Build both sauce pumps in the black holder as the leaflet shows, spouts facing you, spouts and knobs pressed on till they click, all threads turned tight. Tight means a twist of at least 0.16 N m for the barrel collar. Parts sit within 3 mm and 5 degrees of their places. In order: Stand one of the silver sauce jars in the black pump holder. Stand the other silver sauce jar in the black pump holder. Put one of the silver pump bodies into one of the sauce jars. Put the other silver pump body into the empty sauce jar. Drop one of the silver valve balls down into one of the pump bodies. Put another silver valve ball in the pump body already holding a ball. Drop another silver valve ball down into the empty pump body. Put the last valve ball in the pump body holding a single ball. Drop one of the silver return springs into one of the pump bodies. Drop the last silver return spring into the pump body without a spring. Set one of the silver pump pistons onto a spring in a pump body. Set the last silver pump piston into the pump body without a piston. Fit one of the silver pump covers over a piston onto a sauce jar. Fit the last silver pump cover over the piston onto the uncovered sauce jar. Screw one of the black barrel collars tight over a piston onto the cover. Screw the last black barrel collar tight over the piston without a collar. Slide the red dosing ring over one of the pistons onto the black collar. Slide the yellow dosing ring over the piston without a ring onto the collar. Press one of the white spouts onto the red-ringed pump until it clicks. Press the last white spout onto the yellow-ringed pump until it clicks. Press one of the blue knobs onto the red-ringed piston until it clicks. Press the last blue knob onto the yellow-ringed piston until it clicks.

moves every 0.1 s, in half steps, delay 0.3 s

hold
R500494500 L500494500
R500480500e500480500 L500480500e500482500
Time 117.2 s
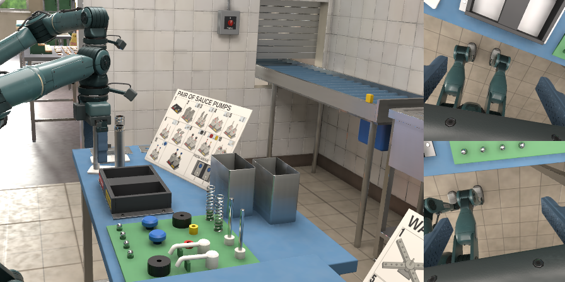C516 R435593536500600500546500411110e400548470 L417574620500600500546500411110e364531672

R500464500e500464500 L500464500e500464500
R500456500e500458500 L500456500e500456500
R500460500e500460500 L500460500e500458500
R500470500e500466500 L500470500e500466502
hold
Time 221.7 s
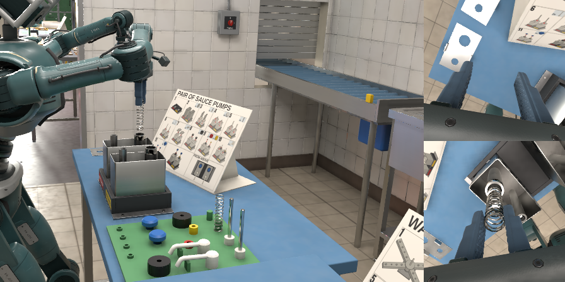C516 R447585643500600500482500402023e451542568 L429579720513599508557500418053e356552740

hold
hold
hold
R500518500
R500538500
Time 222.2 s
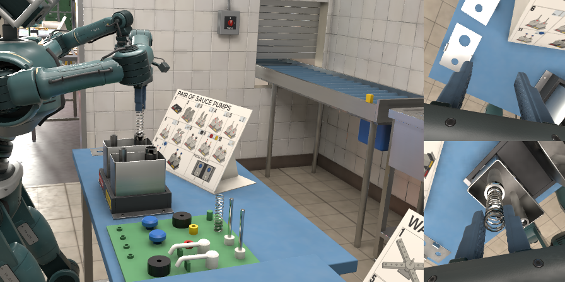C516 R447590643500600500482500402023e452544568 L429579720513599508557500418053e356552739

R502554500
R502560498500500500523
R500556500
R500550500
R500536500
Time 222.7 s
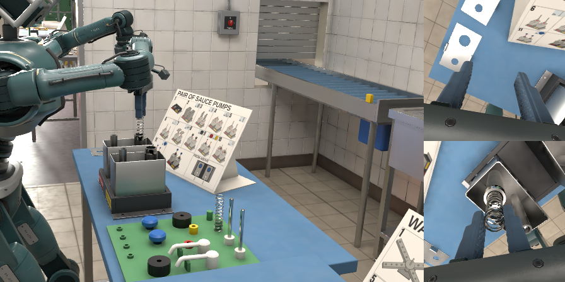C516 R447597643500600500482500402023e453548568 L429579720513599508557500418053e356552739

R500522500
R500510500
hold
hold
R500496500
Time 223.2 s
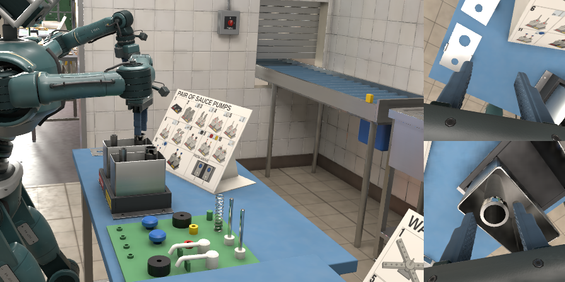C516 R447608643500600500482500402046e454554568 L429579720513599508557500418053e356552739

R500478500
R502460498
R509452489
R518454476
R538472452
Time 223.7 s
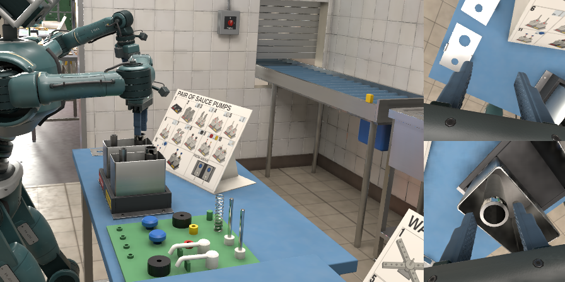C516 R447607643500600500482500402046e453553567 L429579720513599508557500418053e356552739

R556492429
R567508418
R569516415
R567522416
R569526415
